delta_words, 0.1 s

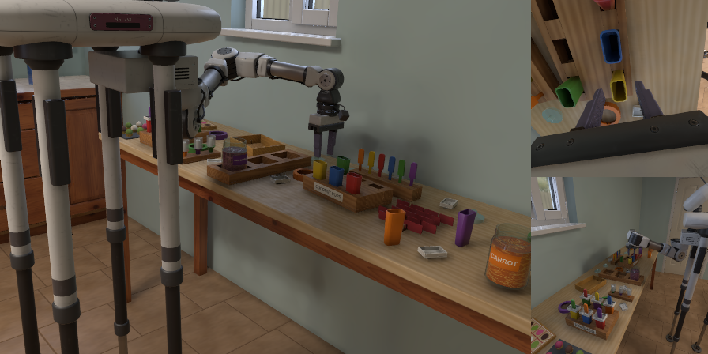R 199 409 1525, -1 100 0, -76 0 -65, 47. Base. Camera 1407, 1 31 95, 100 -4 0

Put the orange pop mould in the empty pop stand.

R right 15 up 15 near 35 ccw 9 B500500500
